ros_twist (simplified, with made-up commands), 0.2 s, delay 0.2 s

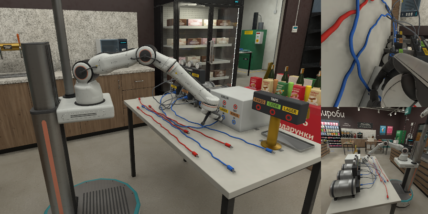R 836 -128 842, 77 13 -62, -17 99 0, 0, tips 25 54 155, 27 75 156, 9 61 105, -14 57 94, -30 56 85. Base. Camera 108 -1267 1362, 27 91 -32, 96 -29 -1

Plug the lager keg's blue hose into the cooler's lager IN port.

twist: {linear: {x: 0.031, y: 0.000, z: 0.000}, angular: {x: 0.00, y: 0.00, z: 0.00}}
gripper: {position: 0.000}
thumb: {thumb_x: 0.000, thumb_y: -0.006, thumb_z: -0.003}
index: {index_x: -0.001, index_y: -0.007, index_z: -0.001}
middle: {middle_x: 0.000, middle_y: 0.000, middle_z: 0.000}
ring: {ring_x: 0.000, ring_y: 0.000, ring_z: 0.000}
little: {little_x: 0.000, little_y: 0.000, little_z: 0.000}
cmd_vel: {linear: {x: 0.000, y: 0.000}, angular: {z: 0.00}}
